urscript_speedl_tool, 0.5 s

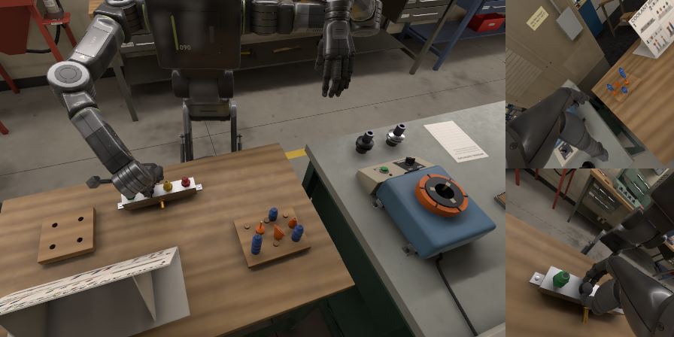R -287 742 492, -1 100 0, -14 0 99, 19, tips 15 30 124, 25 64 126, 6 64 126, -10 43 56, -22 42 51. L 211 418 648, 0 100 0, -7 0 100, 96, tips 15 12 123, 21 -106 124, 4 -106 125, -13 -107 122, -28 -104 102. Base. Camera 1640, 4 78 62, 100 -6 0

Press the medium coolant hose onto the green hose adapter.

speedl(in_tool([0.003, 0.001, 0.001, -0.01, 0.01, 2.03]), a=5) # right
rq_move(244) # right
set_thumb([0.000, 0.000, 0.000]) # right
set_index([0.000, 0.000, 0.000]) # right
set_middle([0.000, 0.000, 0.000]) # right
set_ring([0.000, 0.000, 0.000]) # right
set_little([0.000, 0.000, 0.000]) # right
speedl(in_tool([0.000, 0.000, 0.000, 0.00, 0.00, 0.00]), a=5) # left
rq_move(0) # left
set_thumb([0.000, 0.000, 0.000]) # left
set_index([0.000, 0.000, 0.000]) # left
set_middle([0.000, 0.000, 0.000]) # left
set_ring([0.000, 0.000, 0.000]) # left
set_little([0.000, 0.000, 0.000]) # left
set_base([0.000, 0.000, 0.000])
